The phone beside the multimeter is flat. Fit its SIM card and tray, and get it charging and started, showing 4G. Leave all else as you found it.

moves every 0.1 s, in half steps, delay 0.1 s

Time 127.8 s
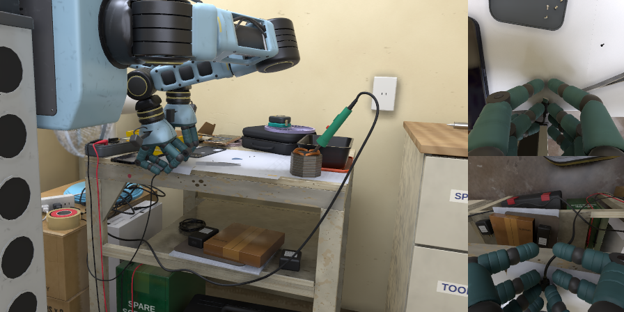C511 R464557488525596512409519538011t519487609i519514609m481514609r481486609e522482465 L469549500501600502594500466003t519510631i519490631m481491631r481510631e394481509

Rt500505500i500495500m500495500r500505500
Rt500505500i500495500m500495500r500505500
Rt500505500i500495500m500495500r500499500
Rt500505500i500495500m500500499 Lm500501499
Rt500505500i500495500m500500499
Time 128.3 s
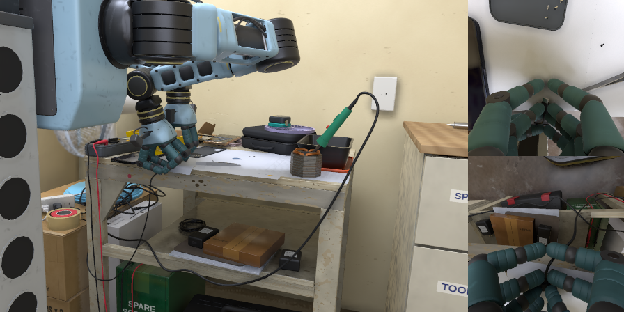C511 R465557488525596512409519538000t519493609i519507609m481508610r481491610e522482465 L469549500501600502594500466003t519510631i519490631m481491631r481510631e394481509

Rt500506499i500494499m500501499
Rt500505499 Lr500498499
Rt500503497i500495496m500497498r500503498 Lm500501500
Rt500504496i500492494m500494497r500506497
Rt500505495i500492493r500506497
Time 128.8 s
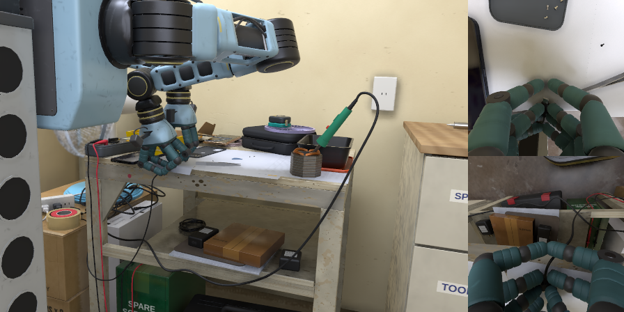C511 R465557488525596512409519538000t519496611i519507612m481509609r481489609e522482465 L469549500501600502594500466003t519510631i519490631m481490631r481510631e394481509

Rm500494497
Rr500505497
Rm500495497
Lr500498500
Ri500492494
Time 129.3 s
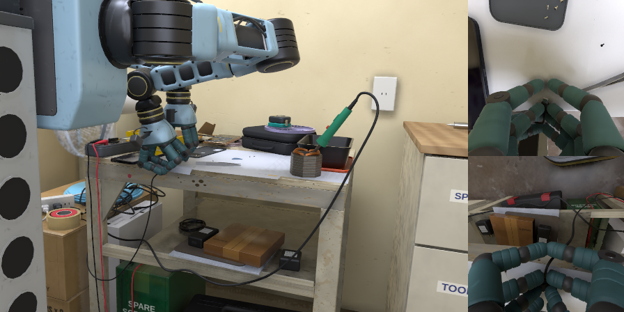C511 R465557488525596512409519538000t519496610i519507611m481507609r481490609e522482465 L469549500501600502594500466003t519510631i519490631m481490631r481510631e394481509

Rt500506496i500491494m500494496r500507496 L498498500
Ri500491494 L498494500
Ri500491493 L498492500
L500490500
R500498500 L500490502m500499500
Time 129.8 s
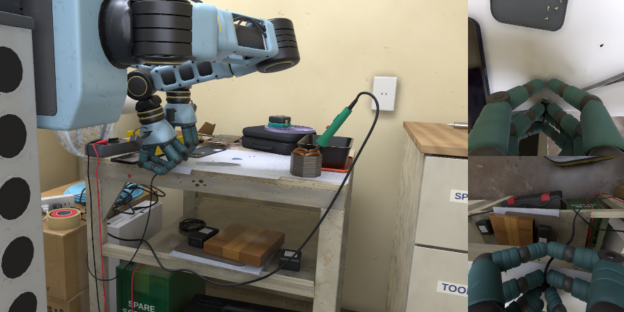C511 R465557488525596512409519538000t519496610i519507611m481507609r481491609e522482465 L469548500501600502594500466003t519510631i519490631m481491631r481509631e394480509

R500496498 L501490504m500499500r500500499
L499490504r500501500
R498496498 L499490504
R498496498 L498492502
R498494498
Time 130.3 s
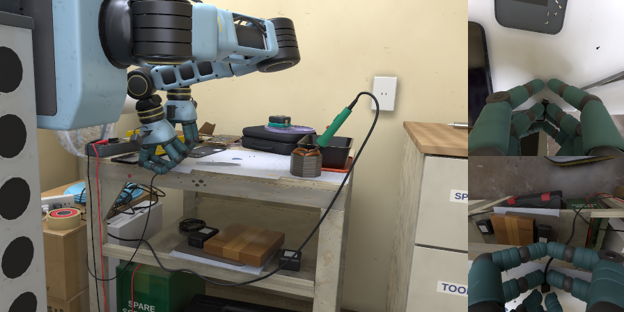C511 R465557488525596512409519538000t519496610i519507611m481507609r481491609e522482465 L469546501501600502594500466003t519510631i519490631m481490631r481509631e394480509

Lr500501500
hold
hold
hold
hold
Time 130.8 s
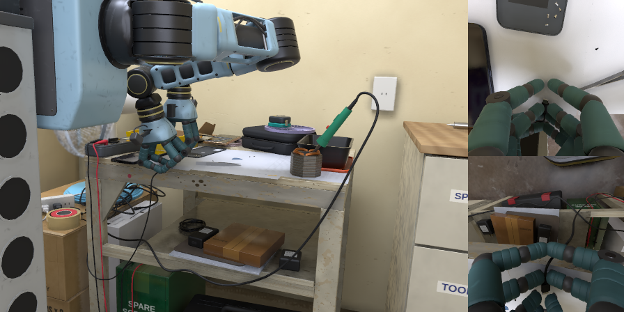C511 R465556488525596512409519538000t519496610i519507611m481507609r481491609e522482465 L469546502501600502594500466003t519510631i519490631m481490631r481510631e394479509

R491488491500500502500 L498482502t500504499i500497500m500497500r500503500
R481478485501500506500 L497466507t500514499i500487500m500487500r500513500
R466478475504500514500 L490452512498500500500t500513500r500513500
R451486469505500519500 L480448517494502503500
R440494467506500523500 L465458522488502504500
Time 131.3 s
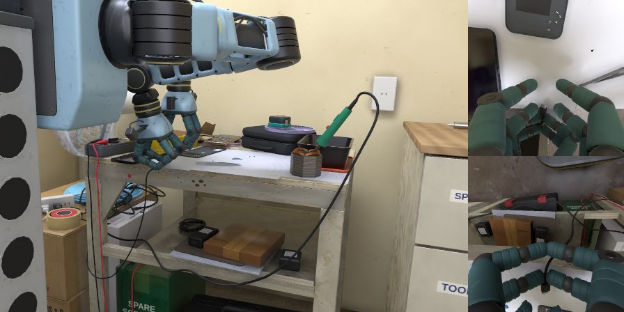C511 R461553485520597513409514538000t519496610i519507611m481507609r481491609e522481464 L468540503501600501594500466025t519521631i519480631m481480631r481520631e393477509

R436496466506500523500 L453472524485504506500
R434500468506500525500 L443484523481504507500
R433502472506500525500e491516509 L439492524479506509500
R432504481506500527500e485518510 L437494524477506510500
R431506489506500525500e480518515 L437494524477506510500
